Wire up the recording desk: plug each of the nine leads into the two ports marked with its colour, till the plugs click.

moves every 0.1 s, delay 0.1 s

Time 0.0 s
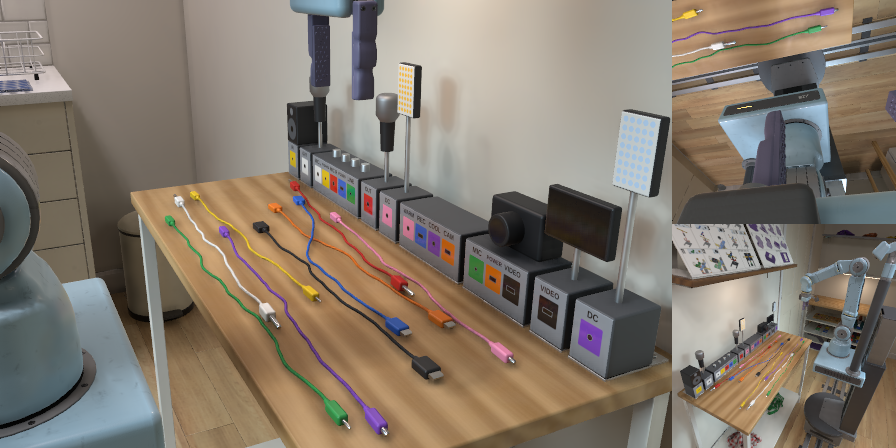C520 R500523412500600500544500410072e429439385

hold
B500503500
B500512500
B500523500
B501534501
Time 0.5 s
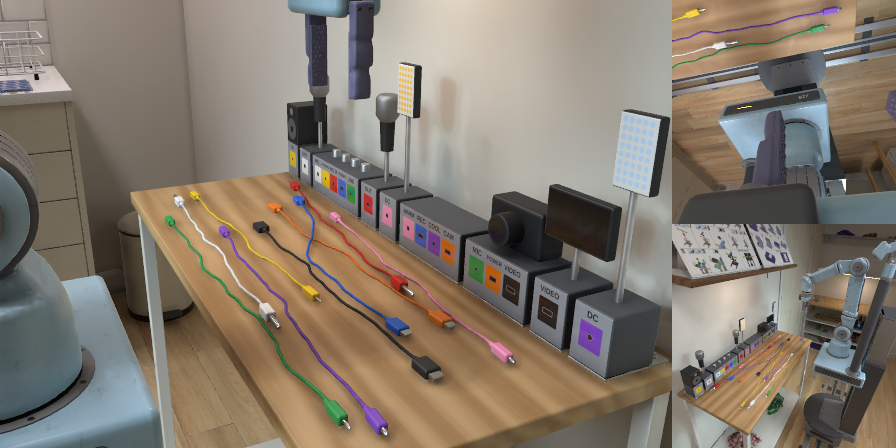C520 R498523416500600500544500410072e427439390

B501544501
B500553501
B501559500
B501563500
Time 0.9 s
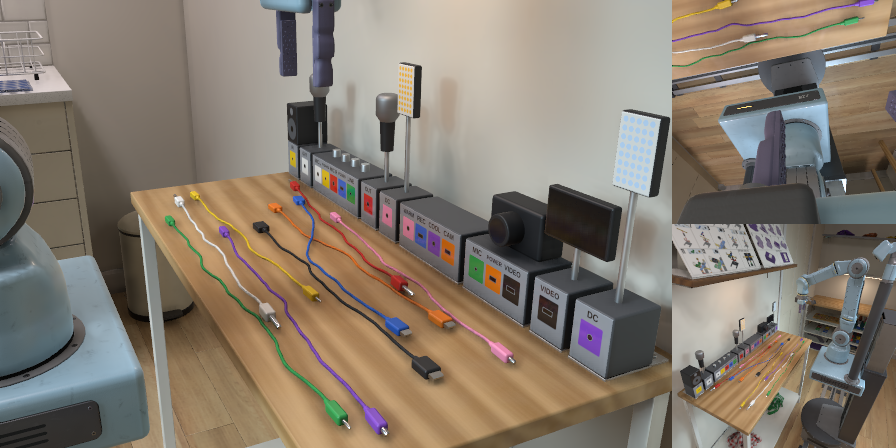C520 R489523436500600500544500410072e418439410

B501564501
B501563501
B501559501
B501554501
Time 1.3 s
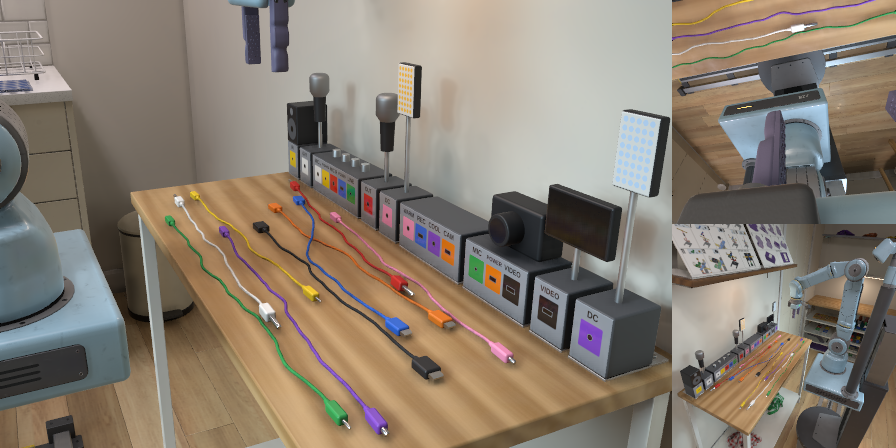C520 R477523461500600500544500410072e406439434

B501548501
B501540500
B500529500
B500518500
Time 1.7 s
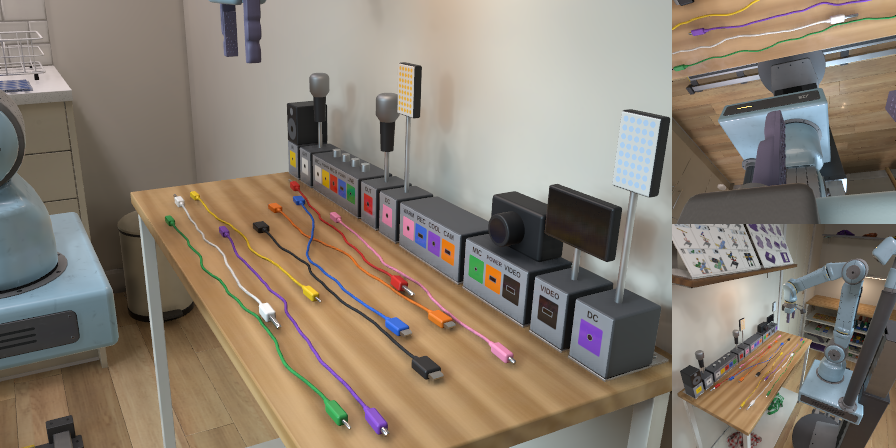C520 R469523478500600500544500410072e398439451

hold
hold
hold
hold
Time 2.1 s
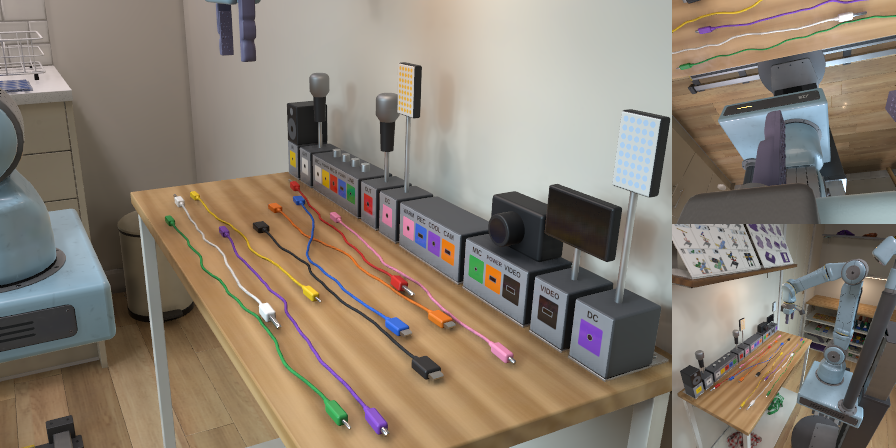C520 R469523479500600500544500410072e398439452

hold
hold
hold
R500503500
R500507500e500507500
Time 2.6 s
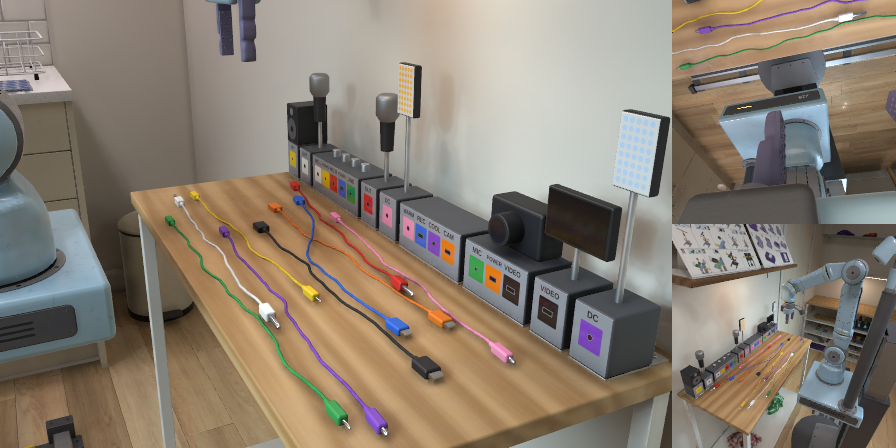C520 R468523479500600500544500410072e398439452

R500512500e499513500
R500515500e499518500
R500519500e500520500
R500524500e501521500
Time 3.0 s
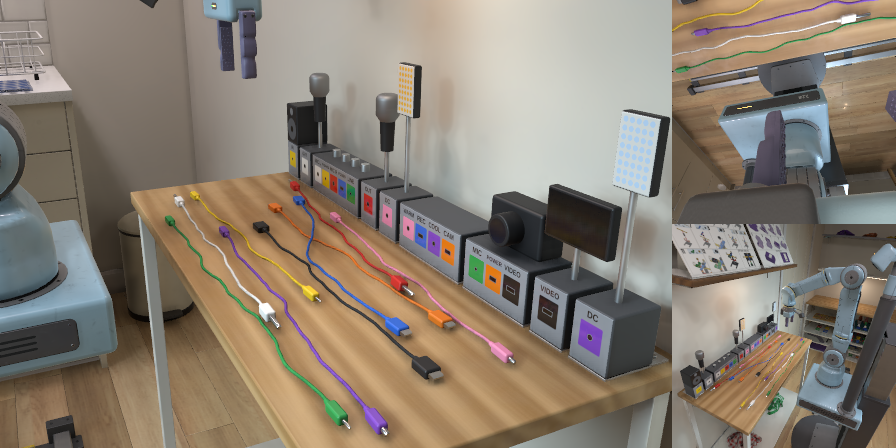C520 R469530479500600500544500410072e398446452

R500526500e502521501
R500524500e501521500
R500523500e501521500
R500519500e500520500
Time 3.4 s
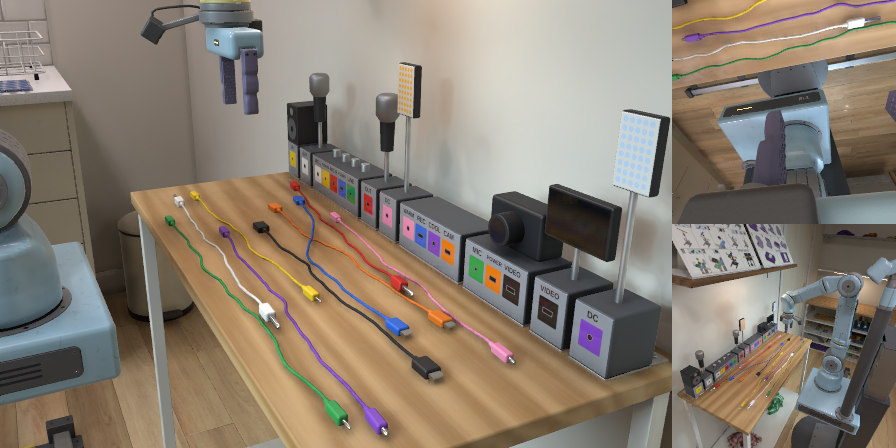C520 R468541479500600500544500410072e398455452

R500520500e500520500
R500521500e500520500
R500520500e500521500
R500520500e499521500
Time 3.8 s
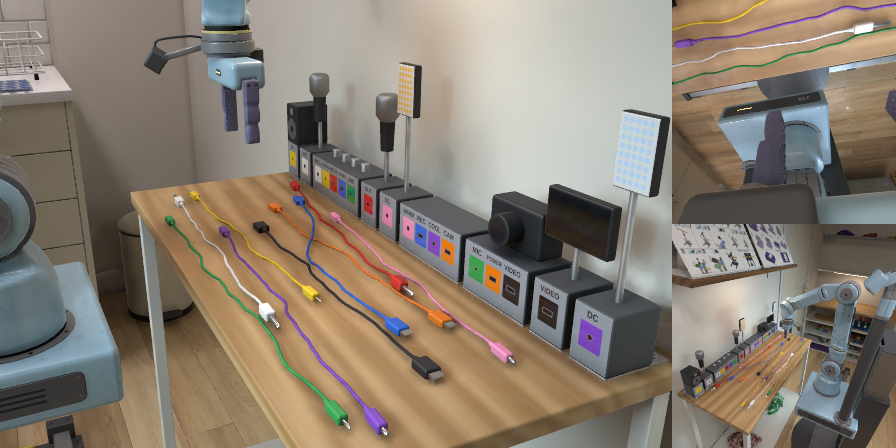C520 R469550479500600500544500410072e398464452

R500520500e499521500
R500521500e500521500
R500519500e500520500
R500521500e500520500
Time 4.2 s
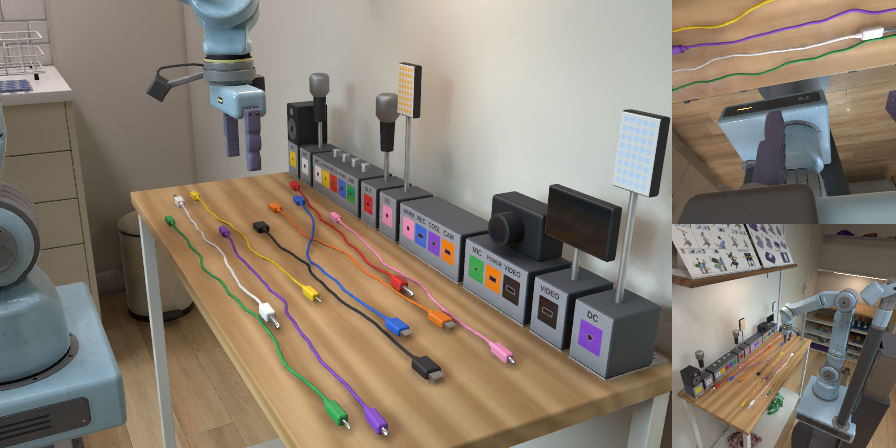C520 R468559479500600500544500410072e398473453

R500520500e500520500
R500520500e500520500
R500519500e500520500
R500520500e500520500
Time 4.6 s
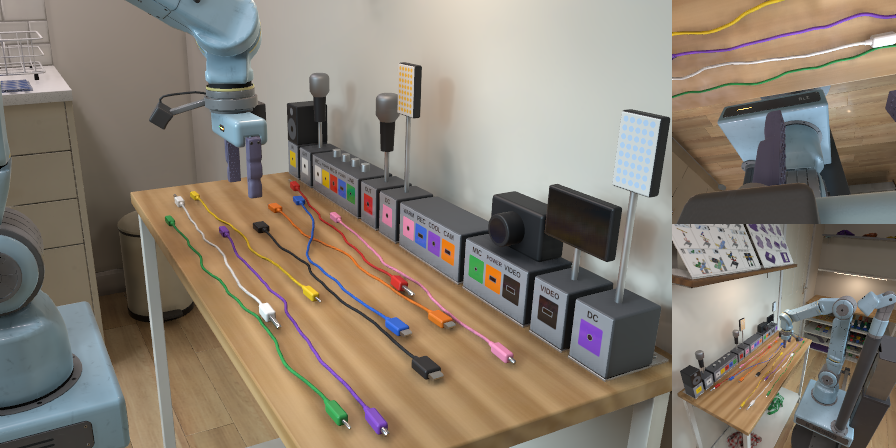C520 R469567479500600500544500410072e398482453

R500520500e500520500
R500520500e500520500
R500519500e499520500
R500520500e499521500
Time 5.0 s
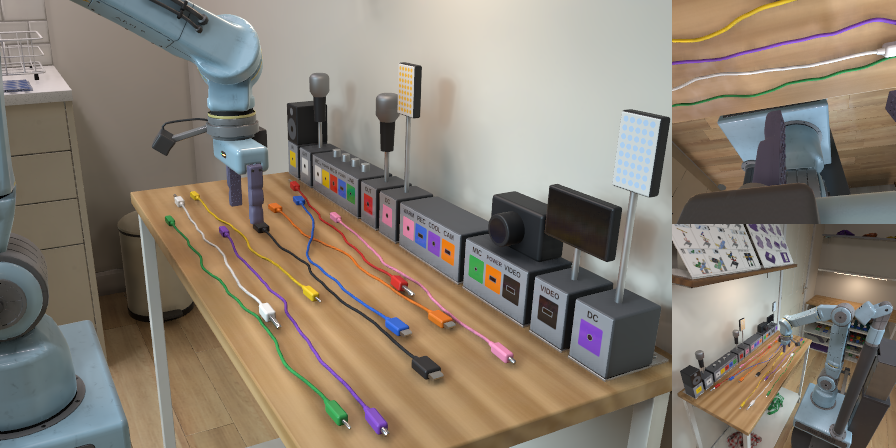C520 R469576479500600500544500410072e398491453

R500519500e499521499
R500517500e498521499
R500512500e498518499
R500508500e499511499
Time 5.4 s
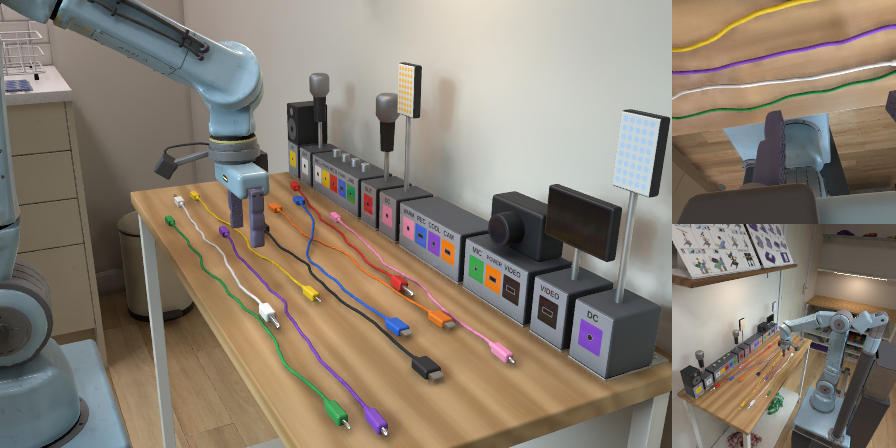C520 R468583479500600500544500410072e398499452

hold
R500501500
hold
hold
R512502492501508498460
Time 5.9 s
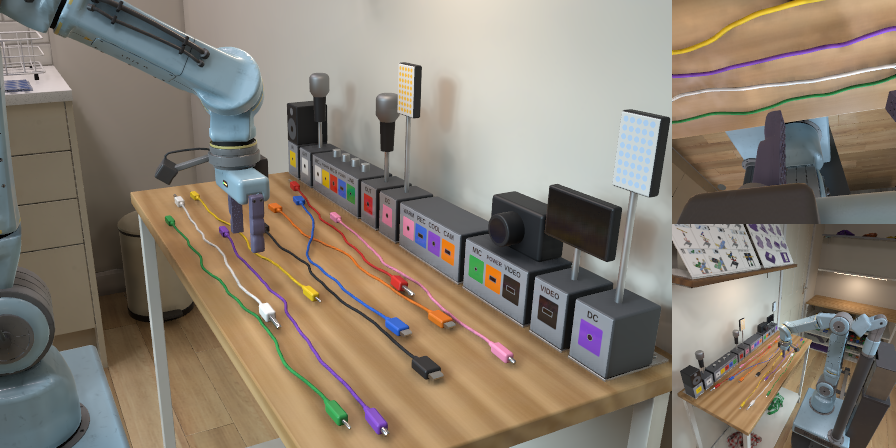C520 R469584479500600500544500410072e397500452

R525503484502516495460
R537504477502523493460
R543504473502525492460
R547504470501527491465
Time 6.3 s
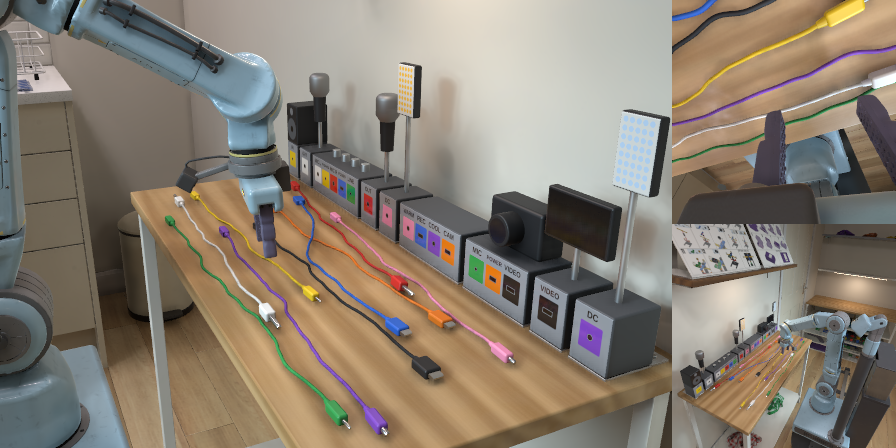C520 R483585470509600502515500401038e405501454

R546502470500527491500
R547501470499527491500
R546500469498527491500
R546500468497528491500
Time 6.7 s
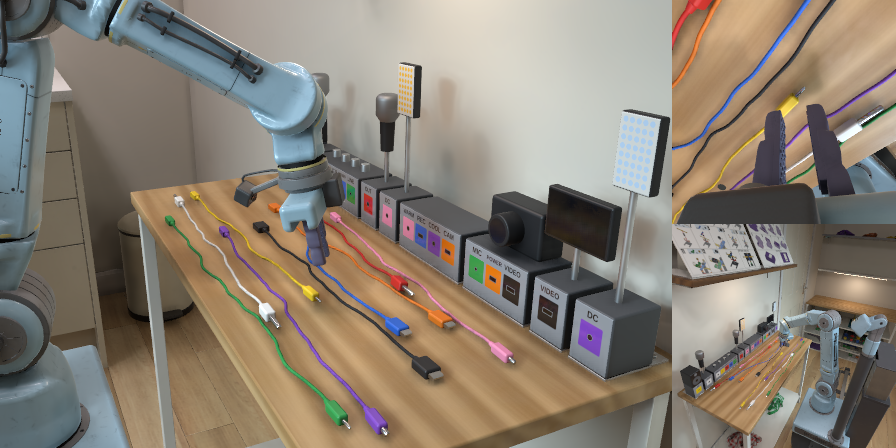C520 R504586457522597494474500403017e417503456

R545500469497527491500
R546500469496527492500
R546499468495527492500
R545499468494527493500
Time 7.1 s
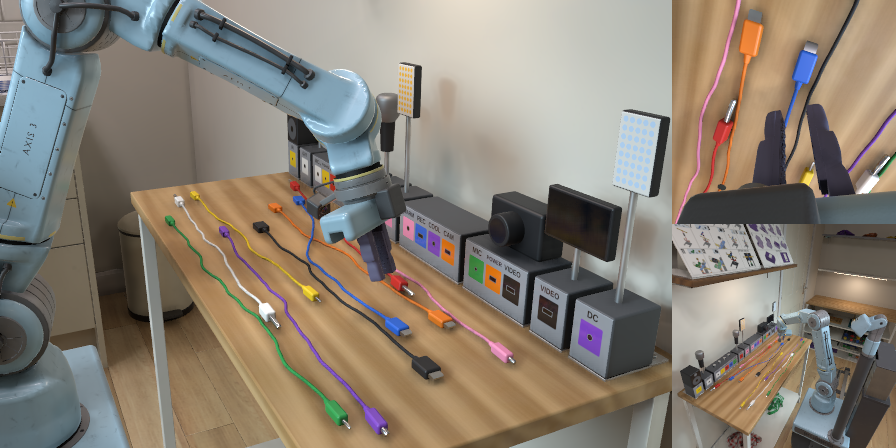C520 R524586443528593478438500421017e432508459

R544500468493527494500
R544503468492527494500
R543506469492526495500
R536511473493523496500
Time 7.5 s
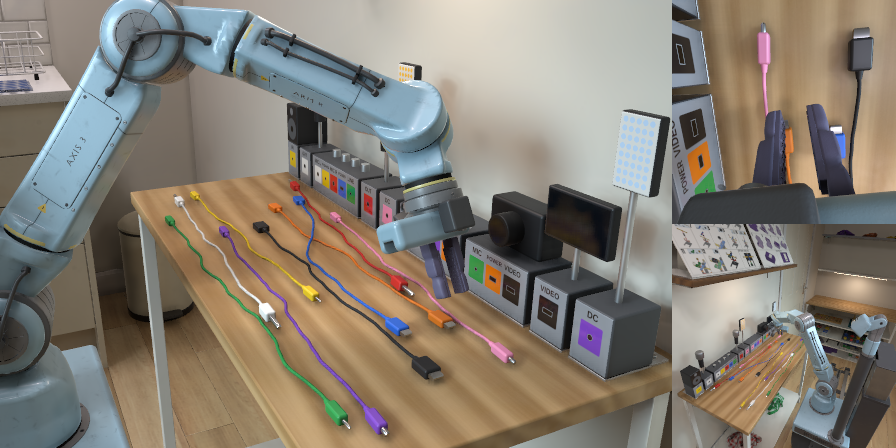C520 R543587430523588458412500452017e453520465

R527515479494519497500
R515511489496511498500
hold
R499499500
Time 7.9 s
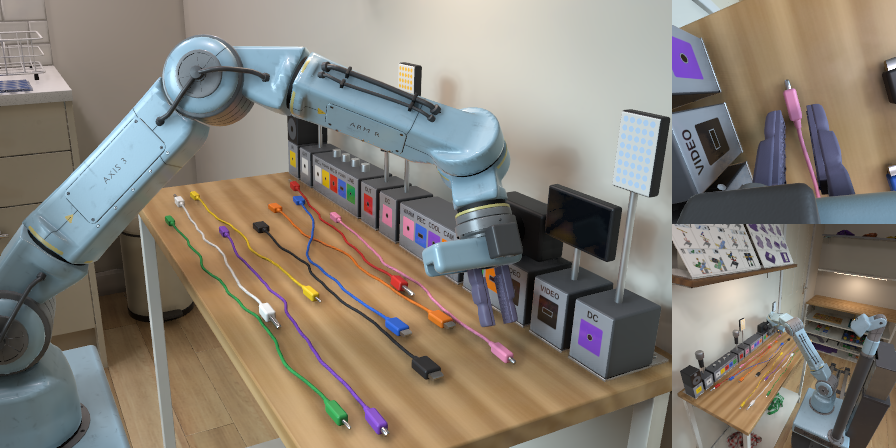C520 R550591424517584449405500469017e464529468

hold
R500502500
R502512498503496501500
R503523496504493501500
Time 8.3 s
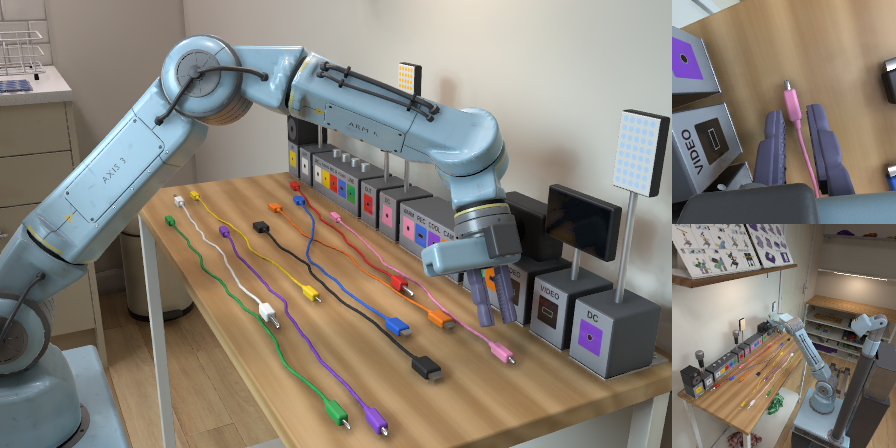C520 R551593424517585451406500467017e464529467

R502522496503494501500
R501513500501498500483
R500506500
R500502500500500500500
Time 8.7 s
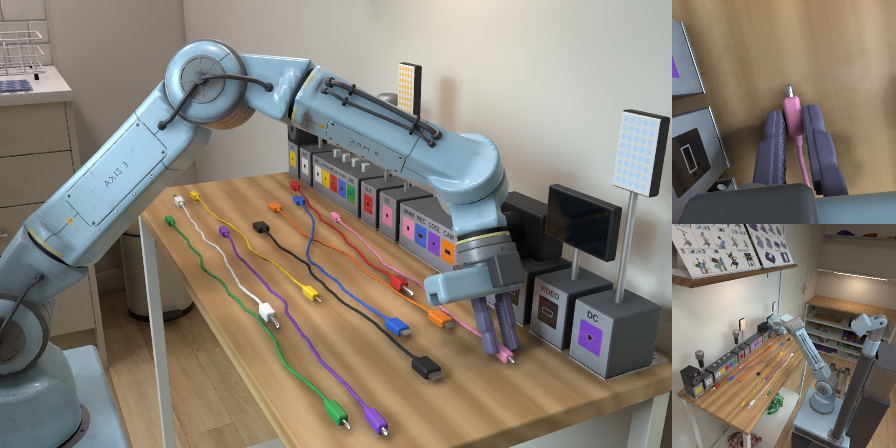C520 R551600423519586454407500462012e465530465

hold
hold
hold
R500500501
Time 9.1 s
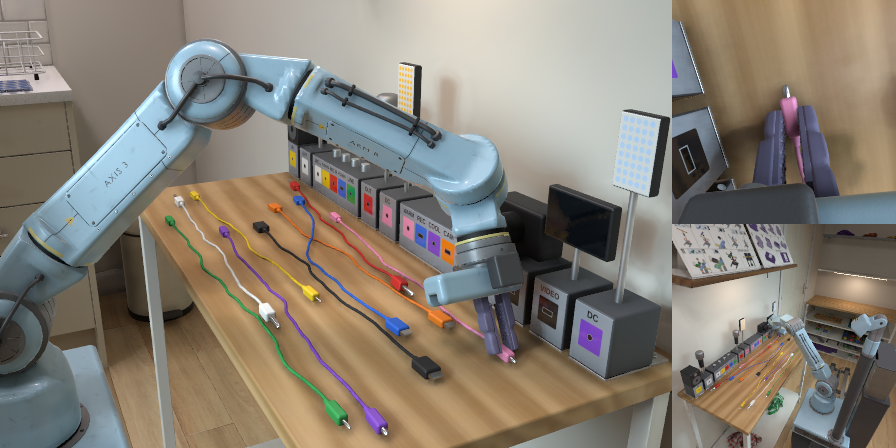C520 R551600423519587454408500462011e465530465

R500493502
R499482503500499500500
R498466503500492500500
R496454505500485500500
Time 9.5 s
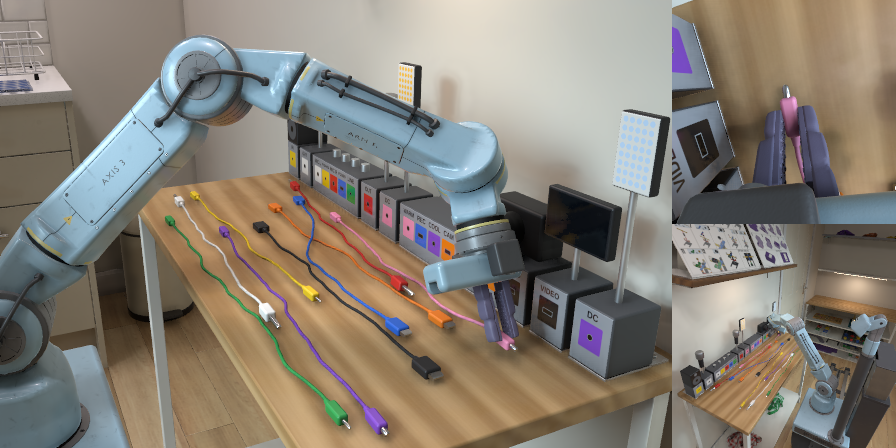C520 R551592424521587455410500457011e462527464

R491447514500480500500
R485446526500476500500
R480459540500474500500
R477475550500474500500
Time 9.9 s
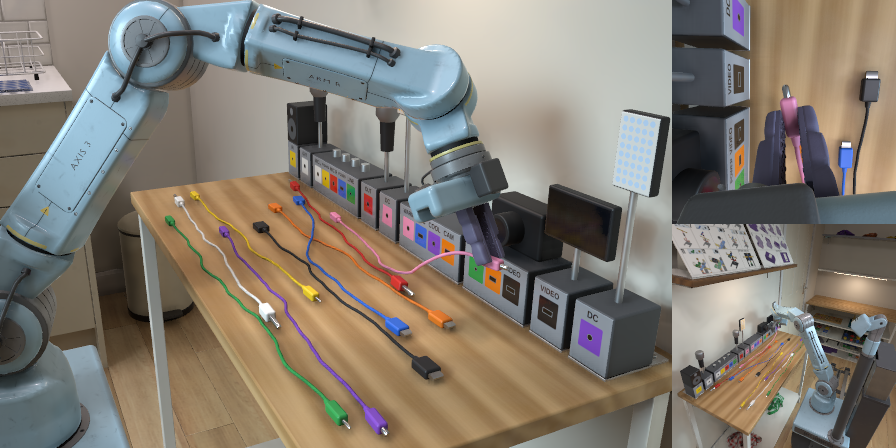C520 R545571435535587465429500429011e445514462

R476490556500475500500
R476499556500475500500
R477507558500474500500
R477512558500474500500
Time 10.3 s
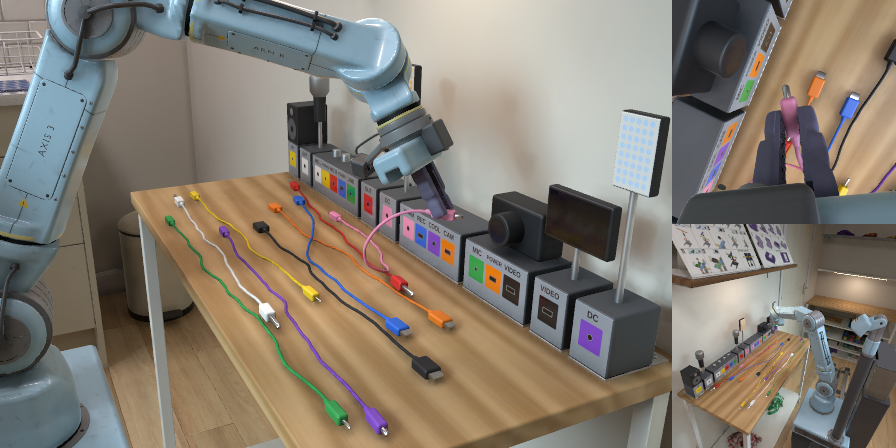C520 R534569459546586480461500408011e430507463

R478514556500475500500
R477516557500474500500
R477519556500474500500
R477521556500474500500
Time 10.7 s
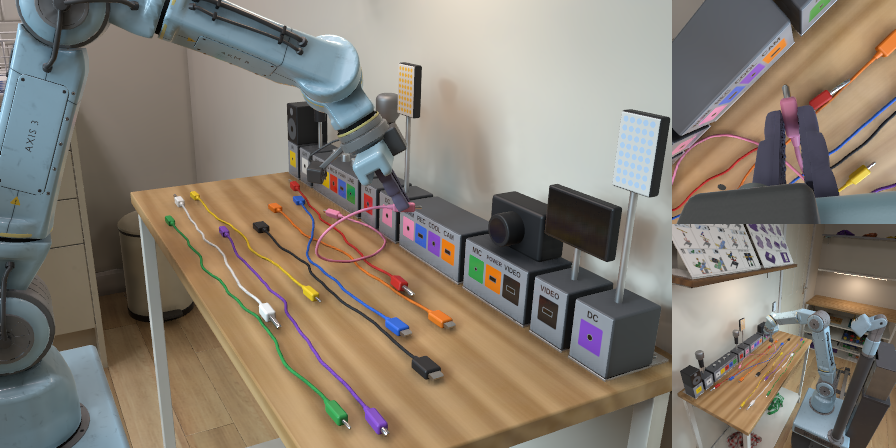C520 R524576484550586499498500400011e423505463

R477523555500474500500
R478524553501475500500
R481523548501478501500
R485521542500482501500
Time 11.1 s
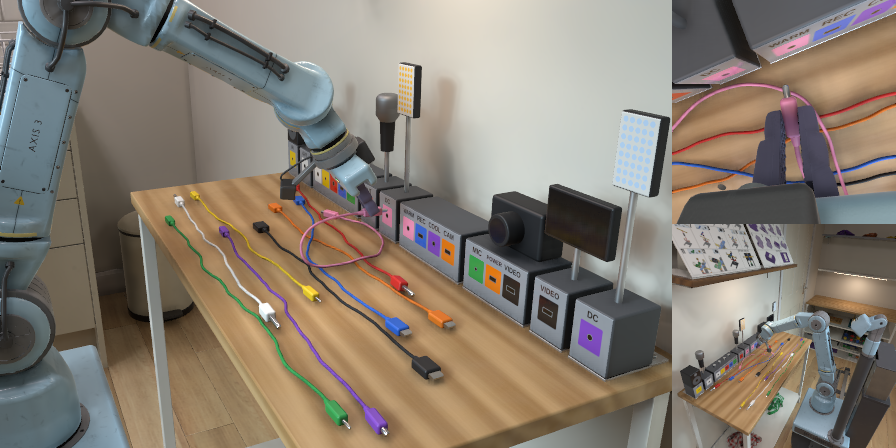C520 R514586507547586517535500406011e423505465

R496515526500490500500
R506510511
R507504503
hold
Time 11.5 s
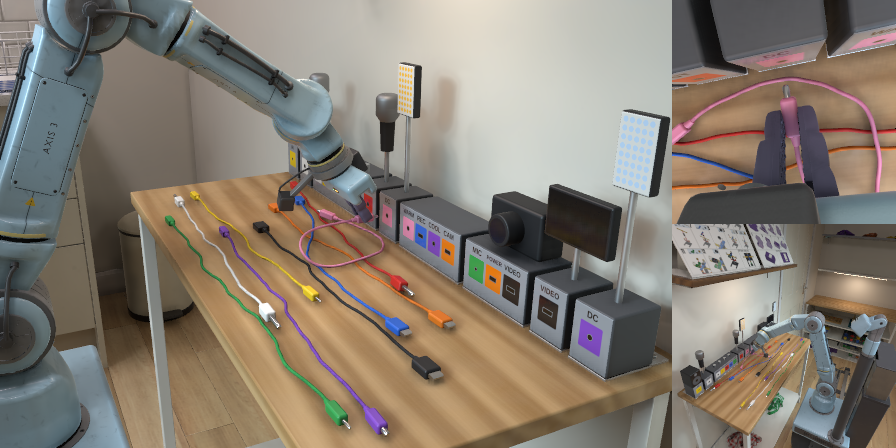C520 R514591514545587522543500410011e427507468

hold
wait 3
R501500499
hold
hold
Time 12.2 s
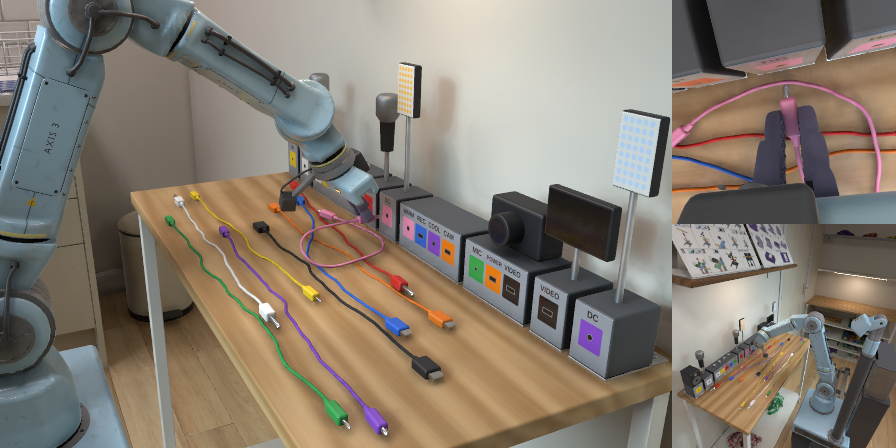C520 R514591514545586521543500410011e428507468

hold
R503501502
R507501504
R509501504
R509500504
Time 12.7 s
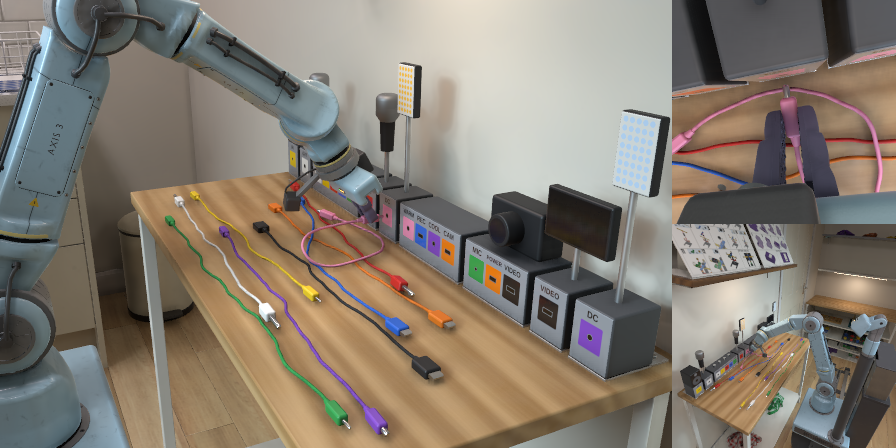C520 R517591515545587521543500410011e430508469

R510501505
R512501504
R514502506
R517504507
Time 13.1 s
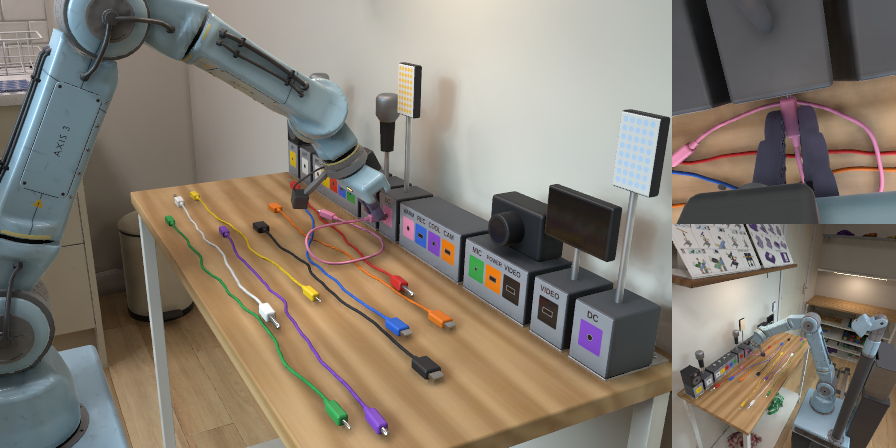C520 R520591516544587521542500409011e433510470

R515504506
R514503505
R508502503
R502500500
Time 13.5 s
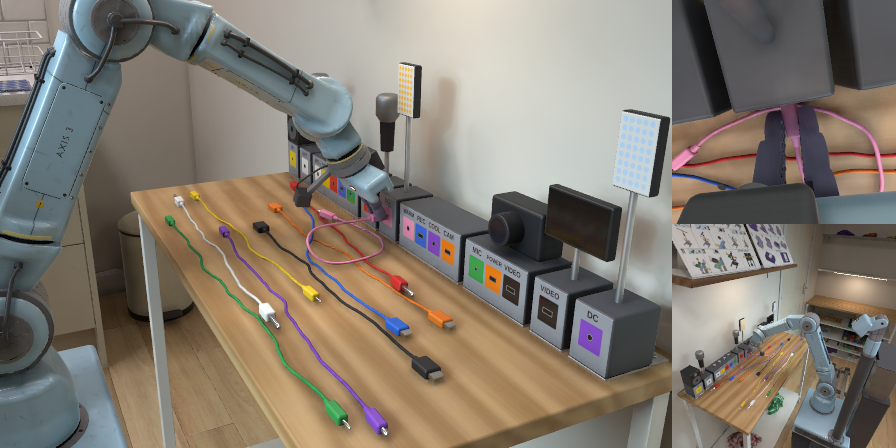C520 R520591516543588520542500409011e433510470

R501500500
hold
hold
R501500500500500499510
